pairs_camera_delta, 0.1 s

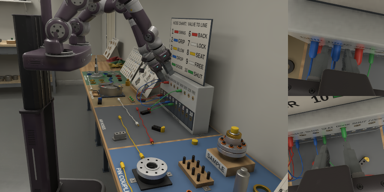R 136 -129 1247, 47 77 43, 32 31 -90, 29. L 114 -103 1464, 48 76 43, 31 32 -90, 29. Base. Camera 550, 4 -95 -31

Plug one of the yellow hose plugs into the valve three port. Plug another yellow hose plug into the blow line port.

R: position x=+0 y=+0 z=+0 rotation rx=+0.1 ry=+0.0 rz=+0.0 | L: position x=+0 y=-1 z=-1 rotation rx=+0.0 ry=-0.1 rz=+0.0
